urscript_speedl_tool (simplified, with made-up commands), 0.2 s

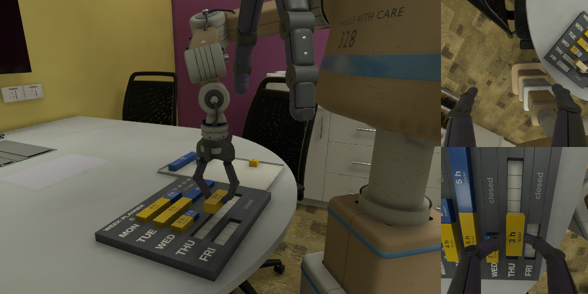R -14 321 642, 1 100 1, 90 0 -44, 24, tips 0 -20 146, 0 20 146. L 39 29 271, 0 100 0, -21 0 98, 126, tips 0 75 146, 0 -74 147. Base. Camera 399, 0 30 96, 100 1 0

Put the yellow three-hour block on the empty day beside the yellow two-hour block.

right: speedl(in_tool([-0.170, -0.007, 0.012, 0.00, 0.00, 0.00]), a=5)
right: rq_move(236)
right: set_thumb([0.000, 0.000, 0.000])
right: set_index([0.000, 0.000, 0.000])
left: speedl(in_tool([0.000, -0.004, 0.001, 0.00, 0.00, 0.00]), a=5)
left: rq_move(0)
left: set_thumb([0.000, 0.000, 0.000])
left: set_index([0.000, 0.000, 0.000])
set_base([0.000, 0.000, 0.00])
